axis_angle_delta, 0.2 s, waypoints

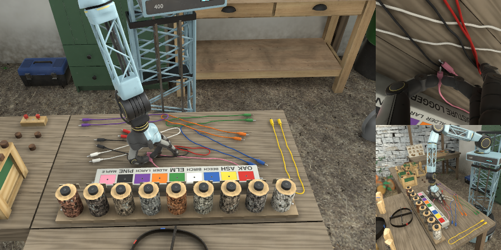R 596 -218 814, -2 7 -100, -30 95 8, 4, tips 0 -11 157, 30 103 173, 0 16 160, -30 100 174. Camera 1418 -291 1751, -70 19 -69, 28 96 -1

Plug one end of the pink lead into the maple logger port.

position: -0.4 -2.6 3.2; rotation: -0.19 -0.04 0.98 3.6; gripper: 0.0; thumb: 0.0 1.8 -1.3; index: 0.0 -0.4 0.2; middle: 0.0 -3.1 -2.1; ring: 0.0 -0.6 0.3
